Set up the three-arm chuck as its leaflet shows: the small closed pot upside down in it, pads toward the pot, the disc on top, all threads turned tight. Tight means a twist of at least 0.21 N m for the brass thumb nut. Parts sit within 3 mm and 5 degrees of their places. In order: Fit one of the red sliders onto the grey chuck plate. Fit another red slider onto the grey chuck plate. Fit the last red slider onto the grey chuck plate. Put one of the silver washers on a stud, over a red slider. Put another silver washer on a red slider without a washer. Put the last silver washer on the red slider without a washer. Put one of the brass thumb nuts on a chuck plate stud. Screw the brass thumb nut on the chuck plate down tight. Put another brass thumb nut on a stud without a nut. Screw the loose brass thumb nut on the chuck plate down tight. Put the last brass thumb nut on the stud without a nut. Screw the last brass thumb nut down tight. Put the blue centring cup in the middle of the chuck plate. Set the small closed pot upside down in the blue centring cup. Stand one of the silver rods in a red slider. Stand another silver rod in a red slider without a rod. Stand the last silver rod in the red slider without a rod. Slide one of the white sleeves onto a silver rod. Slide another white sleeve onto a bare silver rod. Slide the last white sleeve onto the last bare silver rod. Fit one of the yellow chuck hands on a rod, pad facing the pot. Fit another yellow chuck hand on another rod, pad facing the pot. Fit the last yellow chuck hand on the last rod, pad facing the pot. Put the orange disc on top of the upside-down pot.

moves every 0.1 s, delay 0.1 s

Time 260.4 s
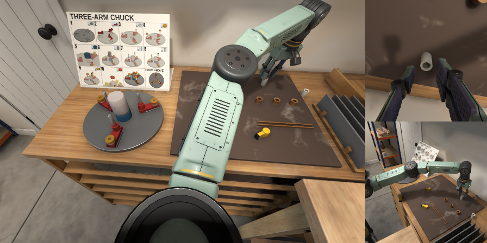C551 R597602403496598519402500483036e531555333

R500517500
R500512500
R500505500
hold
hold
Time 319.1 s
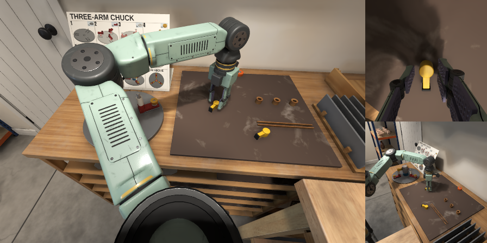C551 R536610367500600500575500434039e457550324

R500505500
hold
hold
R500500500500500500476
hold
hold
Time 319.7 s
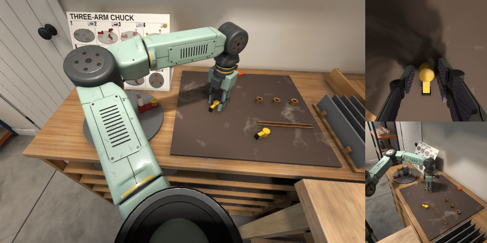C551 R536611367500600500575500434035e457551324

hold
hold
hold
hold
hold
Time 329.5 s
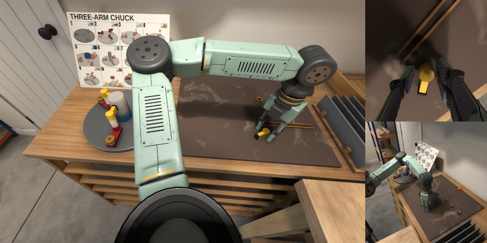C551 R575611333500600500562500422039e485551335

hold
hold
hold
hold
hold
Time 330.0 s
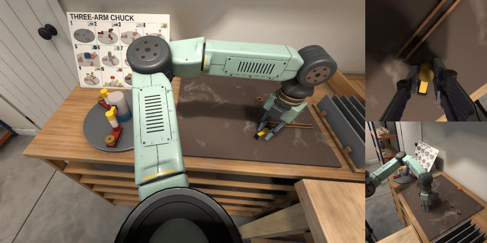C551 R575611333500600500562500422023e485551335

hold
hold
hold
hold
R498489500
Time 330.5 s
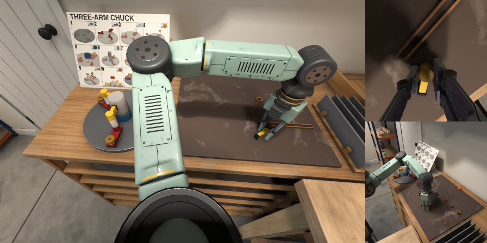C551 R575611333500600500562500422023e485551335

R493479502
R480474505
R467475508
R457480511
R454487512
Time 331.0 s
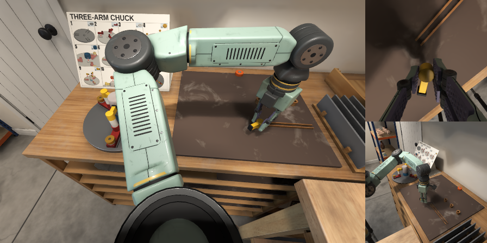C551 R565600335501600500562500422023e477547332

R451489513
R452490513
R452490512
R452490512e464508479
R451489513
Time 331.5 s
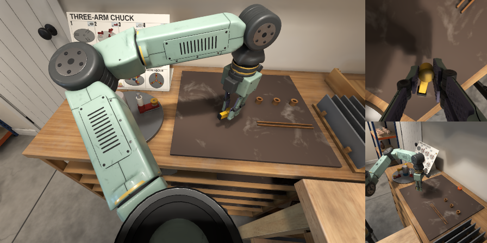C551 R538594342501600500562499422023e454548321

R453490513
R453490513e472491469
R452490513e474489467
R452489512
R452489512
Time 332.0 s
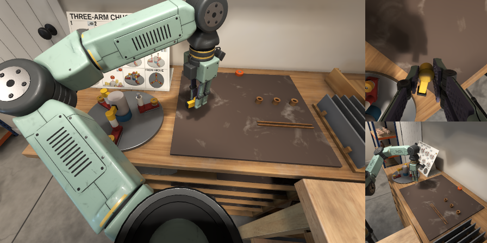C551 R512588349501600500562499422023e437548306

R452490512e483491471
R452490513500501501500e486488472
R453489513e488496478
R453490513
R451490512e492495481
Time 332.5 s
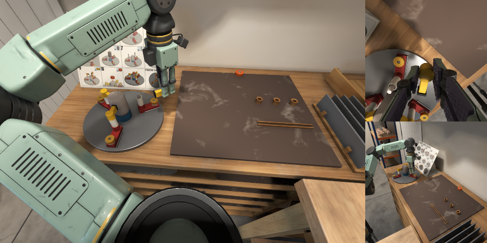C551 R486582355500600500561499421023e428546292

R453491512e495488480
R457498511e495494485
R465508509
R478514506
R491515503
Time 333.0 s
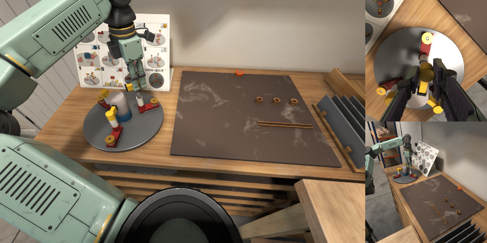C551 R463583361500600499561499421023e424547283

R498510501
R500504500
hold
hold
R501503499
R501506499
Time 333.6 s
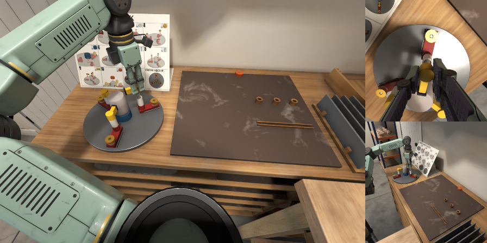C551 R462585361500600500561500421022e423548283

R501507499
R500508500500500499500
R499509500
R498510499
R499510499
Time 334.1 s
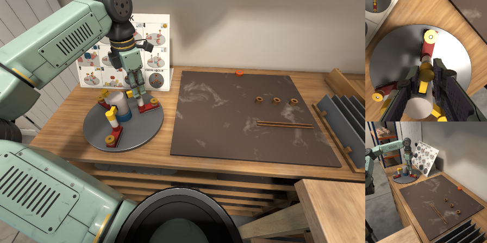C551 R462589361501600500561499421022e422550283

R500508500
R500504500
R500501500
hold
hold
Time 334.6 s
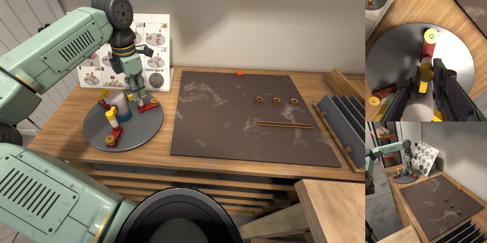C551 R462593360501600500561499421022e421552282

R500500500500500500511
hold
hold
hold
hold
hold
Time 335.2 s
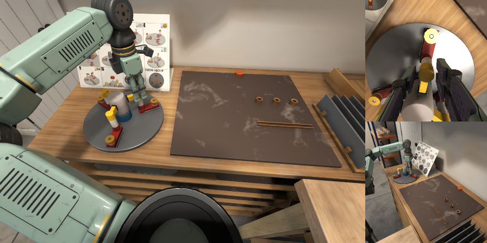C551 R462593360501600500561499421034e421552282

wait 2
R500489500
R502477501500500500520
R510469506500499500500
R520469511500498500500
R533481518501497499500
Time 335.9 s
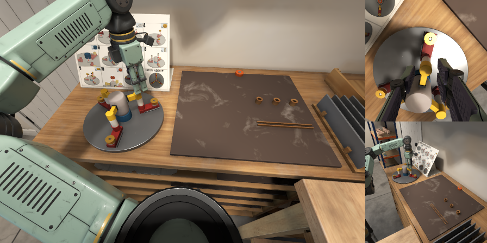C551 R465583362501600500562499422041e424548284

R541497523501494499500
R544506525501493499500
R545508526502493498500
R544507525503492498500
R544507525503492498500
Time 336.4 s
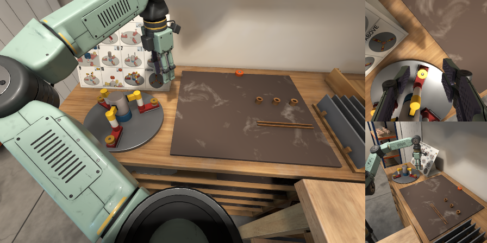C551 R487582375503600502571499429054e435543300

R545508525503492498500
R544508525503491498500
R544508525503491498500
R545508525503491498500
R544508525503491498500
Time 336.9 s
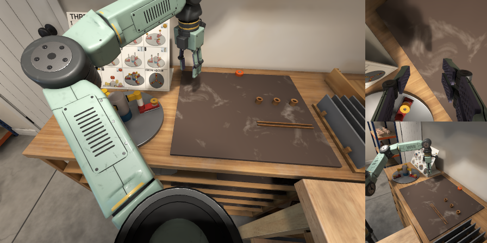C551 R512586389505600507581499442054e449543316

R543508526503491498500
R544508526504491498500
R544508525504491498500
R543508525503492499500
R545508526503492499500
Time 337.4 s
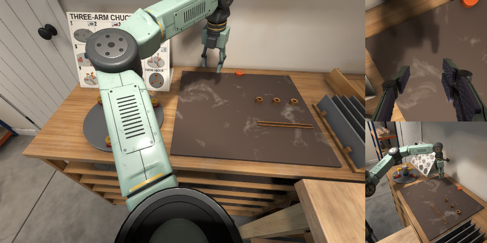C551 R535590403507599512590499456054e469545328

R544508526504492499500
R544508525504492499500
R544508525503492499500
R544509526503492499500
R540512524504493499500
